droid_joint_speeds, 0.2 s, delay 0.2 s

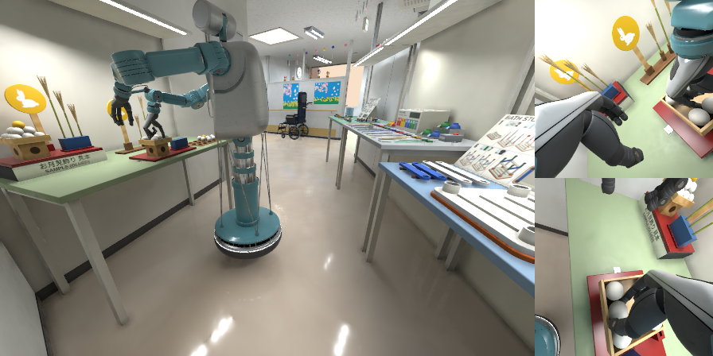R joints 66 1 -71 76 45 -89 47, 469 44 855, -39 -14 -91, 86 30 -41, 18, tips 15 24 124, 15 71 125, 7 44 63. L joints 77 51 -76 109 55 -63 41, 535 187 952, 0 -1 -100, -94 35 0, 56, tips 15 -11 124, 21 -82 125, 4 -82 125. Torso joints 307. Base. Camera -155 1148 1036, 1 -93 -37, -100 -1 -1

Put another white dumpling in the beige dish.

[0.00, 0.00, 0.00, 0.00, 0.00, 0.00, 0.00, 0.75, -0.001, -0.014, 0.001, 0.000, 0.007, 0.000, 0.000, 0.000, 0.000, 0.00, 0.00, 0.00, 0.00, 0.00, 0.00, 0.00, 0.41, 0.000, 0.000, 0.000, 0.000, 0.000, 0.000, 0.000, 0.000, 0.000, 0.000, 0.000, 0.000, 0.00]
